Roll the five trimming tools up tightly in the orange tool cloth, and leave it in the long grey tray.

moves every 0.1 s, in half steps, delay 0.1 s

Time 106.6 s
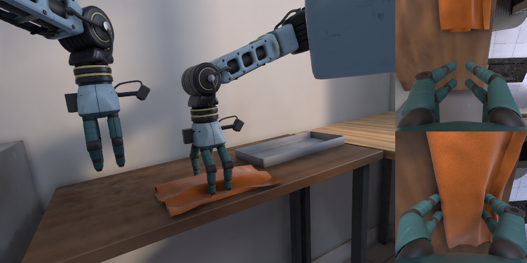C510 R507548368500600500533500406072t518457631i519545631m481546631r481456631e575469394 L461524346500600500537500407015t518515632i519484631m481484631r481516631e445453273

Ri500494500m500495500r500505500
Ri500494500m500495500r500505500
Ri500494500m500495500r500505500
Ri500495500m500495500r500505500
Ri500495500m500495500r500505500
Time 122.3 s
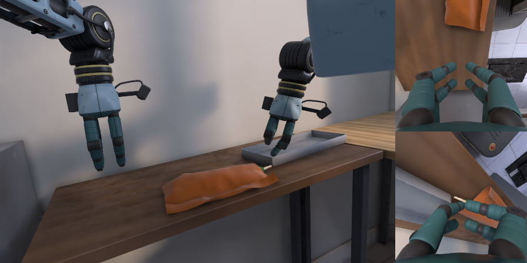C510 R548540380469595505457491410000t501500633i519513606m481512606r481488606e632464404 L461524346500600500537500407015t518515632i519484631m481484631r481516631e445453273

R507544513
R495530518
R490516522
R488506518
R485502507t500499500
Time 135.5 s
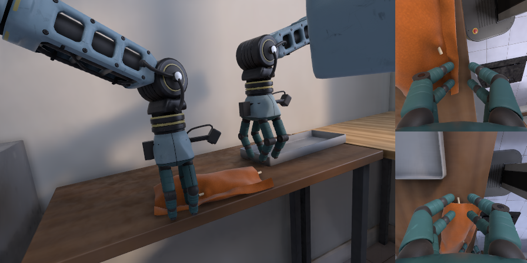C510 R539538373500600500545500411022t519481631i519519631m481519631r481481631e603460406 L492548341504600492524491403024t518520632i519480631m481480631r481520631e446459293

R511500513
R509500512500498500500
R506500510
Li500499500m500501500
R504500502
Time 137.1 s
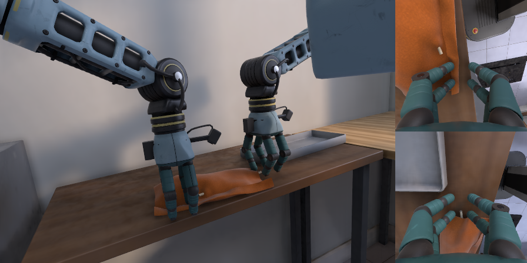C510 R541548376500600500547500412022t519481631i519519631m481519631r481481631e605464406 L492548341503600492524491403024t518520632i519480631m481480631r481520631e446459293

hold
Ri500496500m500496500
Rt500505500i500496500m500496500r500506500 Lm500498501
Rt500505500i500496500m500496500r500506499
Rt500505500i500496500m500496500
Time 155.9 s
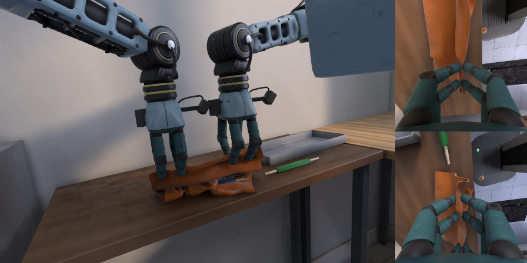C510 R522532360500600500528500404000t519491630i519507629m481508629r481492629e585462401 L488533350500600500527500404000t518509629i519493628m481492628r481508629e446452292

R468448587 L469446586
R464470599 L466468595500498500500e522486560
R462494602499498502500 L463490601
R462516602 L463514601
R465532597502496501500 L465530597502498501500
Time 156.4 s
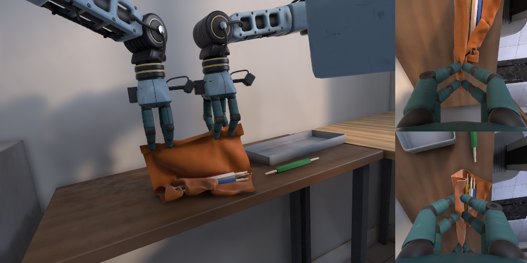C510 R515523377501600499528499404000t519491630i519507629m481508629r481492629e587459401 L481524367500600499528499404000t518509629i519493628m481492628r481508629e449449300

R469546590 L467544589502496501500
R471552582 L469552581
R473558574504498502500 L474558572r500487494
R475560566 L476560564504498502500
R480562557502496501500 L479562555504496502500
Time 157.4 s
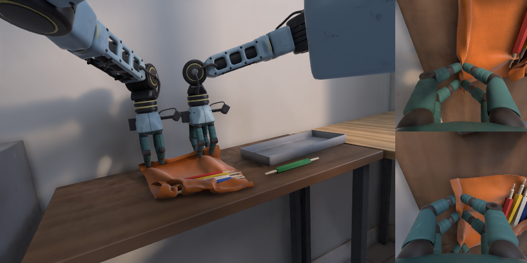C510 R505543405501600499532499405000t519491630i519507629m481508629r481492629e578470396 L470543394501600499532499405000t518509629i519493628m481491629r481507629e460462322

L501508503502500501500
hold
R503500499502500501500 L501500498
hold
hold
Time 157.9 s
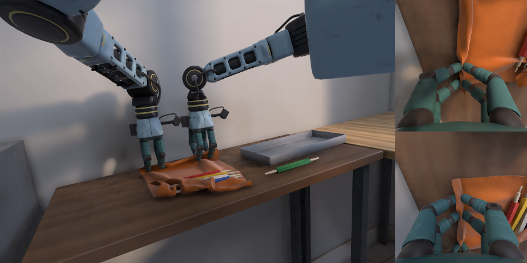C510 R504545406500600500532500405000t519491630i519507629m481508629r481492629e578471396 L470546395500600500533500405000t518509629i519493628m481491629r481507629e462464324

hold
hold
hold
R501498498 L501498498
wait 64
R502500501500498500500
R499504506500496500500t500509496i500487494m500487494r500514494 L499502502500496500500t500492497i500511495m500512495r500489495
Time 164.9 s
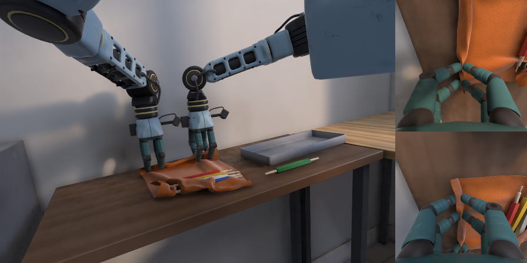C510 R504546406500600500532500405000t519491630i519507629m481508629r481492629e578471395 L470546395500600500532500405000t518509629i519493628m481491629r481507629e462464323

R498508512500492500500i500488494m500488494r500513494 L500506504500492500500i500510496m500511496r500490496
Rt500504498i500494497m500493497r500507497 L500508504t500497499i500504498m500505498r500495498
Rt499495500i500506500m500504500r500496500 Lt500506501i500494502m500495501r500505501
Rt499489501i500513502m500512501r500488501 Lt500511502i500487503m500488502r500512502
Rt500487502i500515503m500514502r500486502 Lt500512502i500485503m500487502r500514502
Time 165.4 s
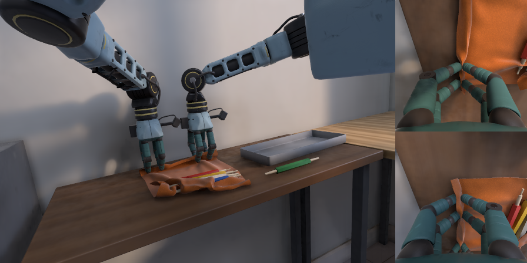C510 R503547408500600500535500406000t519491630i519507629m481508629r481492629e576472395 L469547396500600500536499407001t518510629i519493629m481491629r481508629e462465324

Rt500492501i500511502r500489502 Li500490501r500510501
Rm500505501r500495501 Lt500503500i500495500
Ri500502500 Lm500498500
hold
hold
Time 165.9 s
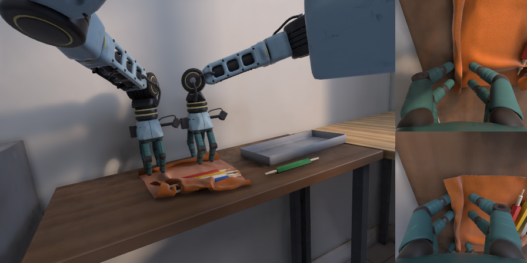C510 R503547408500600500536500407026t518479631i519521631m481521631r481479631e576472395 L469547396500600500536500407026t518521631i519479631m481479631r481521631e462465324

hold
hold
R503494499 L501494498
R500472500 L500474500
R497446496i500499500m500499500r500501500 L496450498t500502500i500498500m500498500r500502500
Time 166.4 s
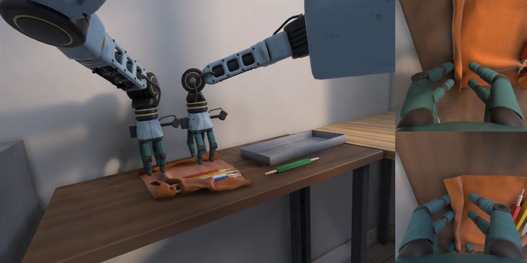C510 R503547408500600500536500407026t518479631i519521631m481521631r481479631e576472395 L469547396500600500536500407026t518521631i519479631m481479631r481521631e462465324

R497428469500498500500t500504499i500493498m500493498r500507498 L490432481
R495426434t500507498i500488496m500488496r500512496e505474507 L482426454500498500500e463450455
R493446396500502500500t500509497i500486495m500486495r500514495e496468503 L477436421500496500500
R490468373500506500500t500499501i500503501m500503501r500497501 L475452395
R487492358500510500500 L482474378
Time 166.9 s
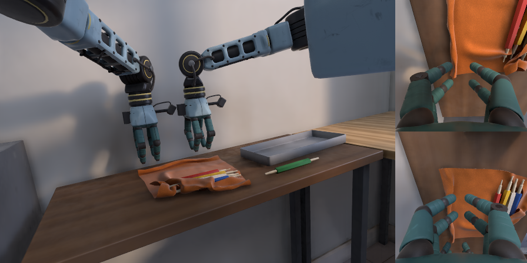C510 R502536401500600500536500407010t518485629i519512628m481511628r481488628e578467396 L467536391500600500536500407029t518523631i519477631m481477631r481523631e457457318

R487504361498514499500 L490490369
R491508395 L499502365
Rt500499500 L504506372
R500502475 L506506405
hold
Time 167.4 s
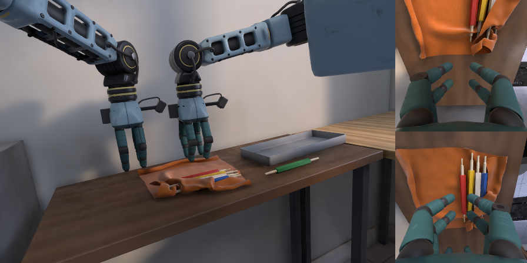C510 R500535378500600501530501404021t518481631i519519631m481518631r481482631e574465394 L465533367500600501537501407030t518523631i519477631m481477631r481523631e447453296

L504502477
hold
hold
hold
L504498497
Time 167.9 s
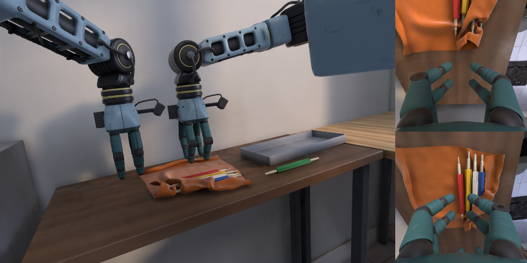C510 R500535377500600500529500404022t518481631i519519631m481518631r481481631e573465393 L465534360500600500537500407030t518523631i519477631m481477631r481523631e446454290

hold
R504498500
hold
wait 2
L514518508499500502500t500502500i500498500m500498500r500502500
R504502502 L528536515500500504500
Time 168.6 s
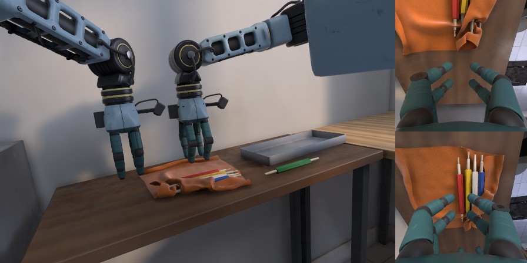C510 R500535377500600500529500404022t518481631i519519631m481518631r481481631e573465393 L465534360500600500537500407030t518523631i519477631m481477631r481523631e446454290

R504520509500496500500 L535550519499500506500
R507540517500494500500 L535552519499500506500
R508552518500492500500 L525548513
R507552515 L515542506
R506544510 L506538501e508510523
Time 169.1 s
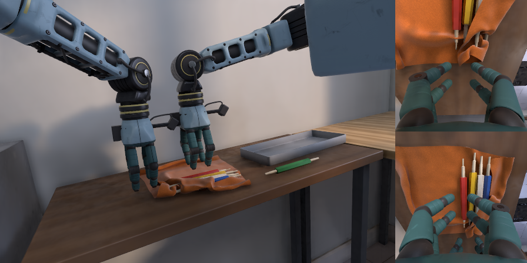C510 R501541379501600500532499405022t518481631i519519631m481518631r481481631e574467393 L470543363497600498537500407033t518525631i519475631m481475631r481525631e447457298

R502534508502498501500 L505534498e504508514
R502528505 L503524499
R502522505
R502516505
R501510503t500505500i500496500m500496500r500504500
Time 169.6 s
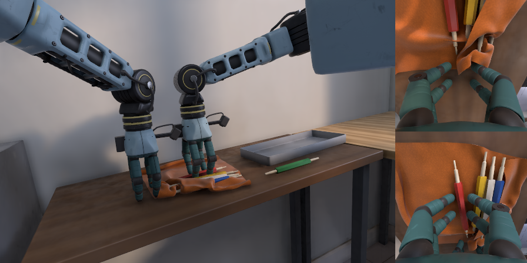C510 R501547381501600500533500406022t518481631i519519631m481518631r481481631e573471392 L471548363497600499537500407033t518525631i519475631m481475631r481525631e448458300

hold
Rt500505500i500496500r500504500 Lt501500500
Rt500505500i500496500m500496500r500504500
Rt501500500i500496500m500501500r500504500
Rt500499500i500501500r500504500 Li500499501
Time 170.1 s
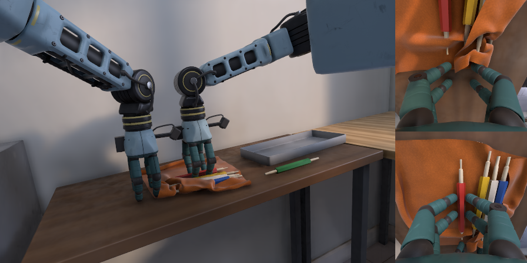C510 R501548381500600500534500406013t519486631i519515631m481515631r481486631e573471392 L471548363497600499537500407033t519525631i519475631m481475631r481525631e448458300

Rt500502499i500498499m500498499r500502499 Lt500501501
Rt500506498i500493497m500492497r500506497
Rt500509497i500488496m500487496r500510496
Rt500509497i500487495m500486495r500512495
Ri500487495
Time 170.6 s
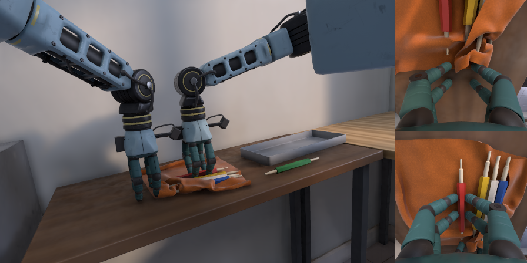C510 R501548381500600500533500406010t519488631i519514631m481514630r481488630e573472392 L471548364497600499537500407033t519525631i519475631m481475631r481525631e448458300

hold
hold
R511498504
R524496506
R535494510
R541492513 Li500498500
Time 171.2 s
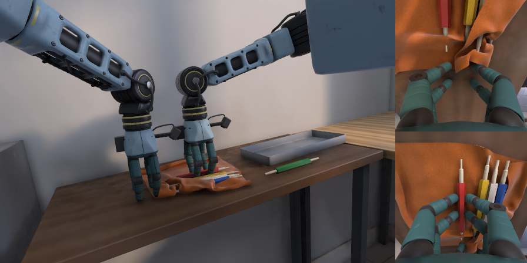C510 R502548382500600500534500406010t519488631i519514631m481514630r481488630e574471393 L471548364498600499537500407033t519525631i519476631m481475631r481525631e448458300

R544490515
R545486518
R538468518 Li500498501
R526454519
R514458512 Lt499501500
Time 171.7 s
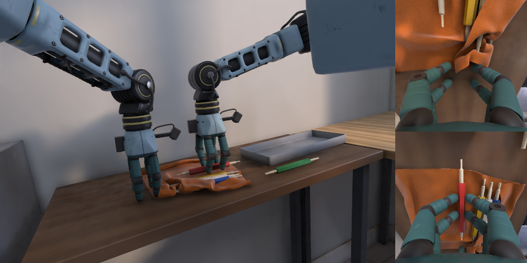C510 R509546385500600501534501406010t519488631i519514631m481514630r481488630e582469398 L471548364498600499537500407034t519525631i519475631m481475631r481525631e448458300

hold
hold
R502496501
hold
Lt500501500
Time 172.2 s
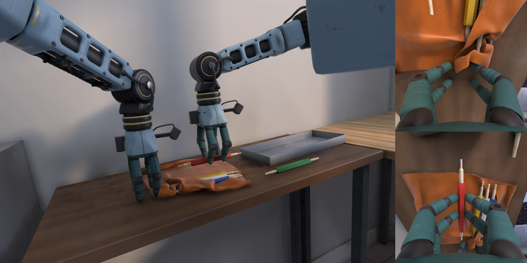C510 R511541386500600500533500406010t519488631i519514631m481514630r481488630e584466400 L471548364497600499537500407034t518525631i519475631m481475631r481525631e448458300

R495498502
R461498513500498500500 Lt501501500
R425498525500494500500 Lt501501501
R398504533
R395514534499492502500
R423532524
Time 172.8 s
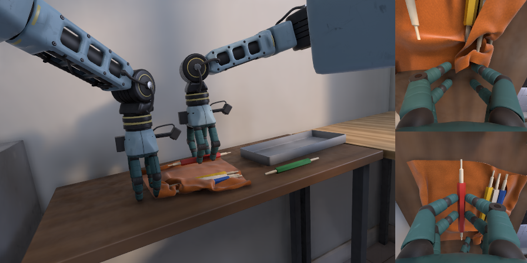C510 R502541389501600500535499406010t519488631i519514631m481514630r481488630e576468395 L471548364497600499537500407034t519525631i519475631m481475631r481525631e448458300

R456546514t500506498i500491497m500491497r500509497
R483540507t500502499i500497499m500497499r500503499
R496526503504500502500t500499500i500501500m500501500r500499500
Rt500497500i500503500m500503500r500497500 Li500498500
hold
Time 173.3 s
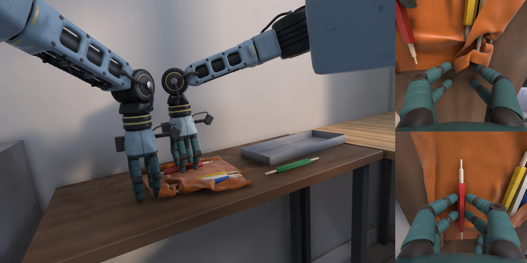C510 R492547393501600499538499407012t519487631i519515631m481515631r481487631e566473385 L471548364497600499537500407034t519525631i519475631m481475631r481525631e448458300

hold
Rt500498500r500499500
Rt500498500r500498500 Lt500501500
R503492499t500497500i500502500m500502500r500497500
R505464496
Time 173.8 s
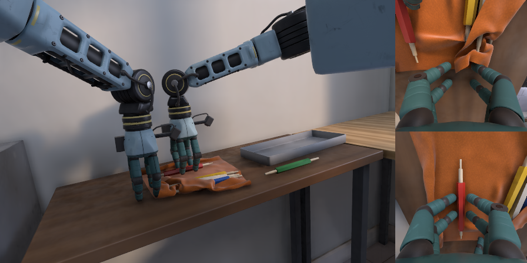C510 R492548393500600500537500407017t519484631i519517631m481517631r481484631e566473385 L471548364498600499537500407034t519525631i519475631m481475631r481525631e448458300

R511434488t500498500
R533430465500504500500
R559444439500508500500
R580466416500510500500
R587480408498512499500
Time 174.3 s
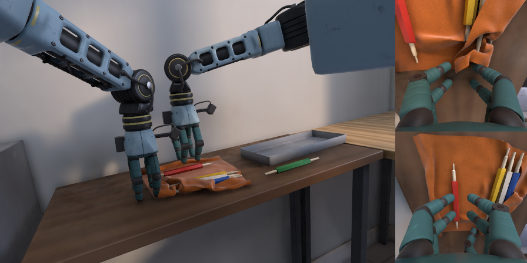C510 R495539388500600501536501407022t519481631i519519631m481519631r481482631e570467391 L471548364498600499537500407034t519525631i519475631m481475631r481525631e448458300

R568490430 Lt500500501
R541496459 Li500499501
hold
hold
R504500497
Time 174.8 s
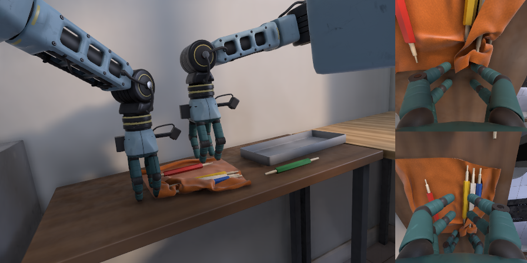C510 R507536377500600501531501405022t519481631i519519631m481519631r481481631e579465397 L471548363498600499537500407034t519525631i519474631m481475631r481525631e448458300

Lt500501500
R503504499
R500526500500502500500
R496550503500504500500
R496560503
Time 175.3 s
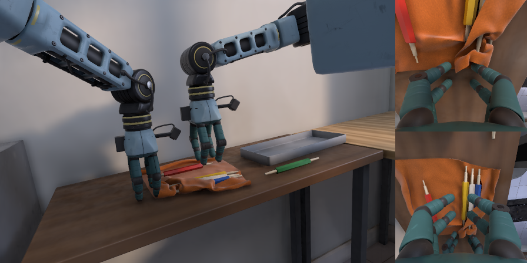C510 R507538376500600500531500405022t519481631i519519631m481519631r481481631e579465397 L471548364497600499537500407034t519525631i519475631m481475631r481525631e448458300

R498554504
R500542504
R499532506
R500522504
Rt500504500i500502501m500502501r500504500
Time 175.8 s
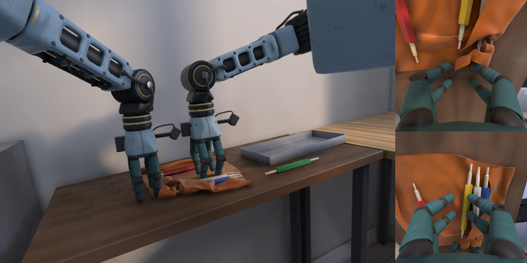C510 R506546377501600500529499404021t519481631i519518630m481518630r481481631e577470395 L471548363497600499537500407034t519525631i519475631m481475631r481525631e448458300

hold
Rt500504501i500502501
Rt500504500r500504500 Li500499500
Rt500505500r500504500
Rt500505500
